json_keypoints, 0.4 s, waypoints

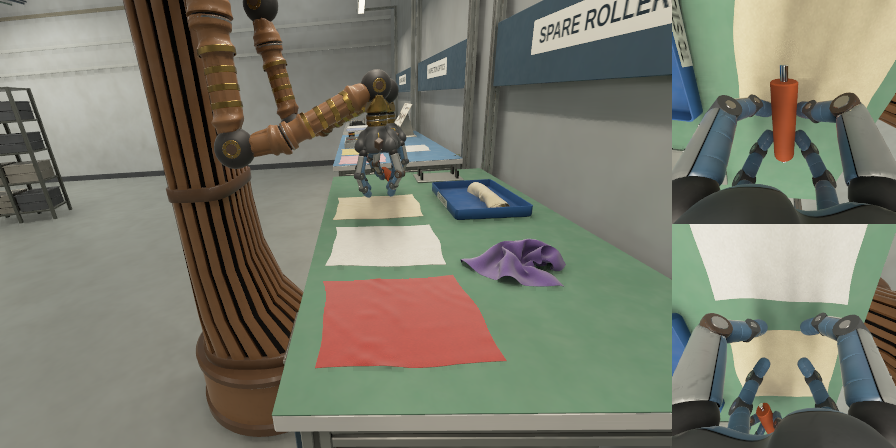R 477 -206 924, 0 0 -100, -70 72 0, 71, tips 0 -45 179, 45 0 179, 0 45 179, -45 0 179. L 519 45 910, -1 0 -100, -58 -82 0, 47, tips 0 34 176, 33 0 177, 1 -33 177, -33 1 176. Base. Camera 434 -1209 1186, -9 93 -34, 100 7 -7
{"right": {"points": [476.5, -205.8, 1044.2, 508.3, -238.3, 924.2, 444.9, -173.0, 924.3], "thumb": [0.0, -45.5, 179.0], "index": [45.1, -0.2, 179.0], "middle": [-0.1, 45.2, 178.9], "ring": [-45.5, -0.1, 178.8]}, "left": {"points": [519.9, 44.3, 1030.3, 499.8, 17.1, 910.3, 538.8, 72.1, 910.3], "thumb": [0.0, 34.2, 176.4], "index": [33.4, 0.1, 177.2], "middle": [0.6, -32.9, 176.8], "ring": [-33.1, 1.2, 176.3]}, "base": [0.0, 0.0, 0.000]}

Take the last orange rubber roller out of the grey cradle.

{"right": {"points": [476.4, -206.1, 1044.2, 508.2, -238.4, 924.2, 444.9, -173.2, 924.2], "thumb": [0.0, -45.4, 179.0], "index": [44.8, -0.2, 178.9], "middle": [-0.1, 45.0, 179.2], "ring": [-45.3, -0.1, 178.8]}, "left": {"points": [519.9, 44.3, 1031.0, 504.1, 23.0, 911.0, 534.5, 65.9, 910.9], "thumb": [0.0, 22.4, 170.7], "index": [19.5, 10.1, 171.0], "middle": [-9.1, -21.8, 171.8], "ring": [-16.9, -4.7, 169.2]}, "base": [0.1, -67.9, 0.000]}
